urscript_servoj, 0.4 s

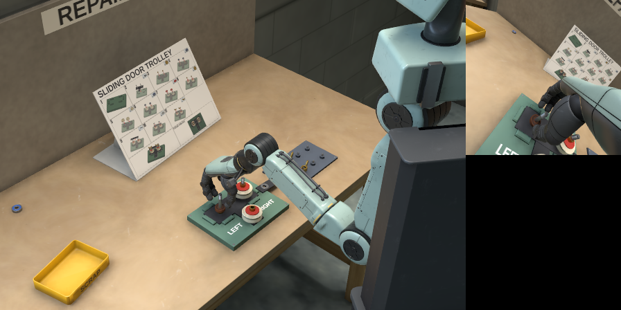R joints -39 2 111 0 -75 0, 460 331 76, 1 0 -100, 78 62 1, 40, tips 20 27 148, 31 86 150, 8 87 149, -14 48 80. Torso joints 778. Base. Camera -1002 543 1390, 78 -13 -62, -16 -99 1
servoj([-0.6806, 0.0299, 1.9405, -0.0071, -1.3163, 0.0062])
rq_move(166)
set_thumb([0.020, 0.027, 0.148])
set_index([0.031, 0.086, 0.150])
set_middle([0.008, 0.087, 0.149])
set_ring([-0.014, 0.048, 0.080])
set_torso([0.778])
set_base([0.000, 0.000, 0.0000])

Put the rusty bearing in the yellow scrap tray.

servoj([-0.6769, 0.0046, 1.8794, -0.0032, -1.2201, 0.0039])
rq_move(164)
set_thumb([0.020, 0.026, 0.149])
set_index([0.031, 0.085, 0.150])
set_middle([0.008, 0.086, 0.150])
set_base([0.000, 0.000, 0.0001])
